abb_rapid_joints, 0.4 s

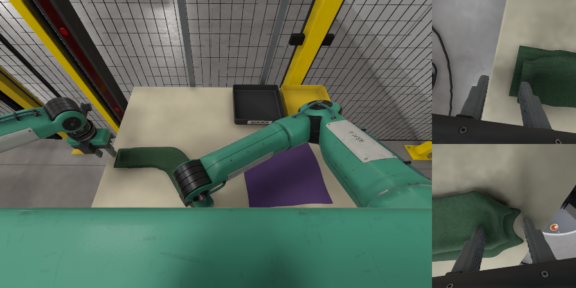R joints 65 7 -103 124 -123 92 -6, 277 59 839, 5 3 -100, -81 -58 -6, 48. L joints 63 77 -84 122 73 -76 49, 430 393 867, -1 1 -100, 4 -100 -1, 39. Torso joints 663. Base. Head 0 58. Camera 123 3 1439, 52 0 -85, 0 -100 0
T_ROB_R: MoveAbsJ [64.7,7.0,-102.9,123.7,-123.0,91.6,-6.4], vmax, fine, tool0;
T_ROB_R: g_MoveTo 48.1;
T_ROB_L: MoveAbsJ [62.5,76.9,-84.0,121.7,73.3,-76.4,48.6], vmax, fine, tool0;
T_ROB_L: g_MoveTo 38.6;
Set_torso [662.9];
Set_base [0.0,0.0,0.0];
Set_head [0.0,58.5];

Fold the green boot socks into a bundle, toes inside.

T_ROB_R: MoveAbsJ [64.2,7.0,-103.6,123.1,-123.7,91.0,-6.6], vmax, fine, tool0;
T_ROB_L: MoveAbsJ [62.5,76.9,-84.0,121.6,73.4,-76.4,48.6], vmax, fine, tool0;
Set_base [0.0,-0.2,0.0];
